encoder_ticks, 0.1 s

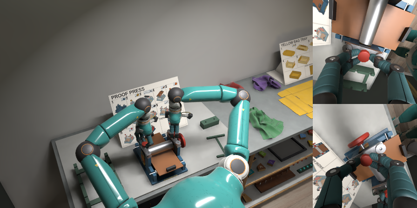R joints 146 77 -90 112 -59 94 101, 430 -179 182, 0 0 -100, -81 58 0, 19, tips 0 -18 144, 12 19 146, -12 19 146. L joints 136 41 -72 91 -67 99 -91, 447 -19 178, -1 0 -100, -99 -12 1, 18, tips 0 18 144, 12 -19 146, -12 -17 146. Torso joints 376. Base. Camera -372 443 1177, 65 -42 -63, -54 -84 0
3709,2923,1025,3326,1377,3115,3198,19,0,-18,144,12,19,146,-12,19,146,3599,2519,1228,3080,1287,3180,1016,18,0,18,144,12,-19,146,-12,-17,146,376,0,0,2048

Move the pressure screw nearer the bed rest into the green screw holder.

3710,2925,1026,3327,1376,3116,3197,4,0,1,136,12,3,141,-12,1,140,3600,2516,1230,3079,1288,3180,1011,4,0,-7,132,12,5,135,-12,3,137,376,0,0,2048
